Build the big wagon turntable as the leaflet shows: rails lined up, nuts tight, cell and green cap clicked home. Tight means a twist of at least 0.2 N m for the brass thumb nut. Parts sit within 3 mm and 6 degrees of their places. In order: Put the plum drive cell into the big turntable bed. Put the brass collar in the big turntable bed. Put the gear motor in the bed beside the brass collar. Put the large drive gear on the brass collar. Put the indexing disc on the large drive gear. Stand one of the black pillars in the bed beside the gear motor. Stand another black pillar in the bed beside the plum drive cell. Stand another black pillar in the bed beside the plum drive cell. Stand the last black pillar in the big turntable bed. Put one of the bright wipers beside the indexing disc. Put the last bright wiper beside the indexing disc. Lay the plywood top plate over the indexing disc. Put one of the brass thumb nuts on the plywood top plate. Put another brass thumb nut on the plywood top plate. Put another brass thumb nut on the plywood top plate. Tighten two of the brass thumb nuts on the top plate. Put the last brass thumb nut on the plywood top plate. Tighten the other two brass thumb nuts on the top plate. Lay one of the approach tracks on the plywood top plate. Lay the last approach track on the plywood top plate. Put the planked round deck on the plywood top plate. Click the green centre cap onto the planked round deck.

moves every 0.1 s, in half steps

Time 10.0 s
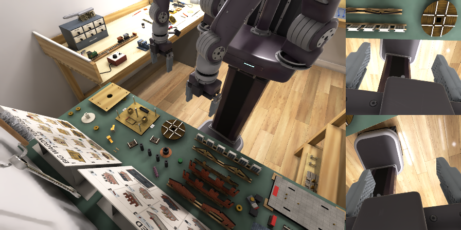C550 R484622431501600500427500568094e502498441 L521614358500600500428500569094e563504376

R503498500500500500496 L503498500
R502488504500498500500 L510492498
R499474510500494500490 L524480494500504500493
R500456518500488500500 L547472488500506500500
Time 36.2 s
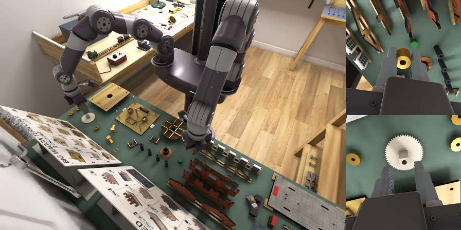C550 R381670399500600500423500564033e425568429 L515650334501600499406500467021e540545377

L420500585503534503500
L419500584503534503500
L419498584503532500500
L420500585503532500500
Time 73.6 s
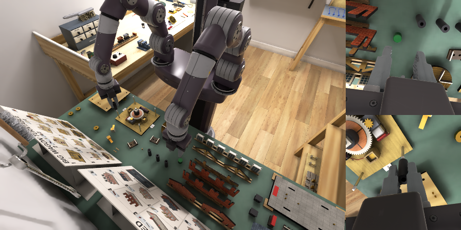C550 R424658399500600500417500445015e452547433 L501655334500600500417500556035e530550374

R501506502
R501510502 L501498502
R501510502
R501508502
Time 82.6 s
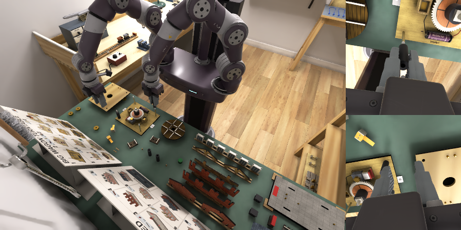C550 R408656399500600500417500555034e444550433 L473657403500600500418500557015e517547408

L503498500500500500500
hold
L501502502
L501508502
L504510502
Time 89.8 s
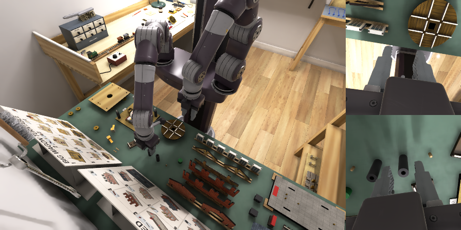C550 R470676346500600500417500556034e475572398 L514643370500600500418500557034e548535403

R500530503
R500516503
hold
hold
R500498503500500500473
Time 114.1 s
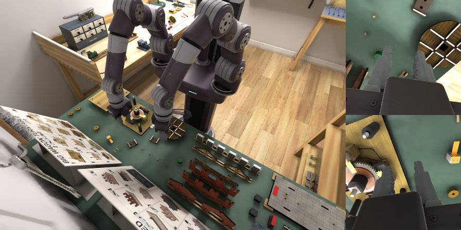C550 R436667379501600501434501425032e456557418 L488655354500600500520500598034e526548385

R419500448498514501503
R429502453497512503500
R441508461498510501500
R460518474500508503500
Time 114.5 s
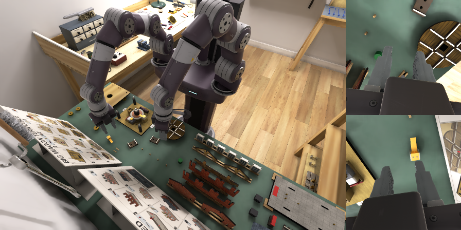C550 R421668368501600500427501431035e448566413 L488655354500600500520500598034e526548385

R480524485
R493516495
hold
hold
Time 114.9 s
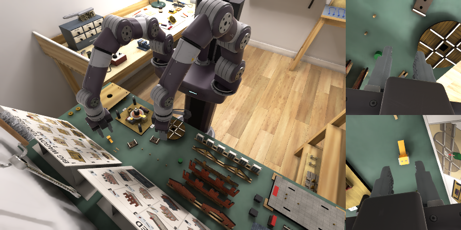C550 R418672366500600500426500433035e446569411 L488655354500600500520500598034e526548386

hold
hold
R500512500500502500500
R500526500
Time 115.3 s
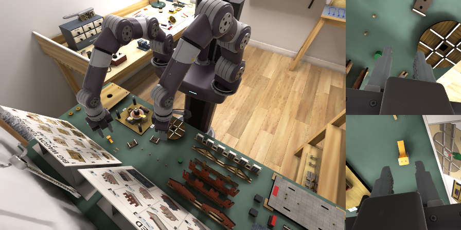C550 R418673366500600500426500433035e446570411 L488655354500600500520500598034e526548385

R500536500499502498500
R501540502
R501536502498502501500
R501526502
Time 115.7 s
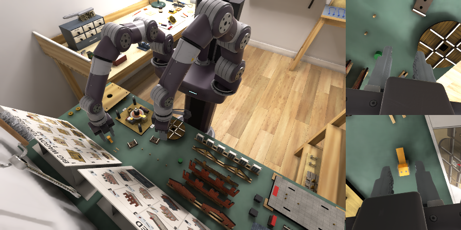C550 R418681366500600500425500434035e444575409 L488655354500600500520500598034e526548385

R503512500
hold
R501498502
R501498502500500500473
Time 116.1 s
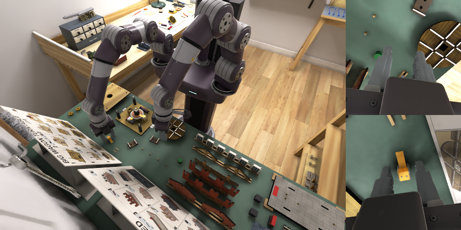C550 R418683366500600500425500434035e444576408 L488655354500600500520500598034e526548385

hold
hold
hold
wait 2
R501478502
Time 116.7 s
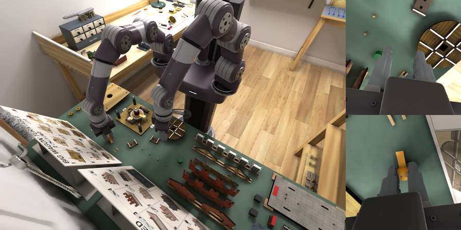C550 R418683366500600500425500434017e444577408 L488655354500600500520500598034e526548385

R502456506500498500500
R509438516500496500500
R516430531500496500500
R525434555500492500500
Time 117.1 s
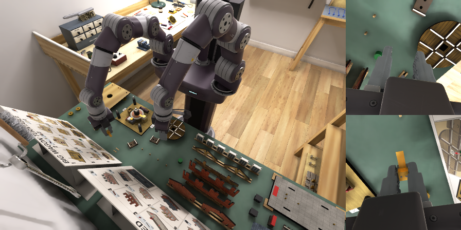C550 R420671369500600499426499433017e447567413 L488655354500600500520500598034e526548385

R536452577502486499500
R543472592503484500500
R547490599503484500500
R548500601503484497500
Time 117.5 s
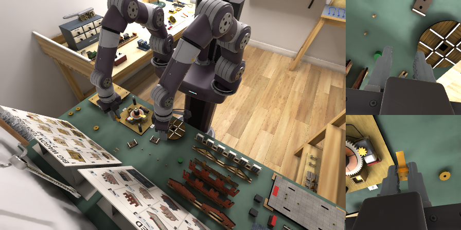C550 R428665387499600499434498425017e453554425 L488655354500600500520500598034e526548385

R545504598503482497500
R542510587503484500500
R536518574503488500500
R524526550502492499500
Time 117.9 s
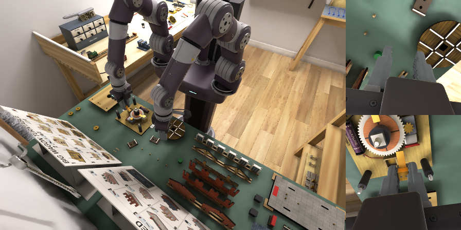C550 R436667405500600499443499418017e456549433 L488655354500600500520500598034e525549385

R512528527
R506518510500498500500
R504504505
hold
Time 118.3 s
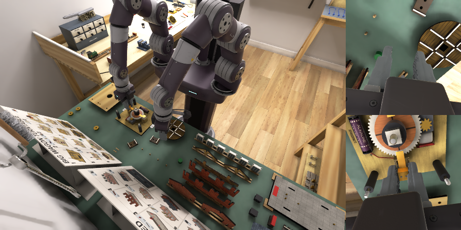C550 R438671409500600500444500417017e455550433 L488655354500600500520500598034e525549385

hold
R503506500
R503514500502498499500
R503512500
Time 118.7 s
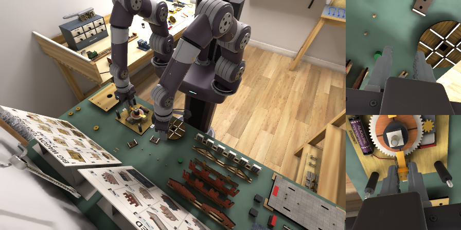C550 R438672409501600500445500417017e455551432 L488655354500600500520500598034e525548385

R503508500
R501506502
R501506502
R501506502
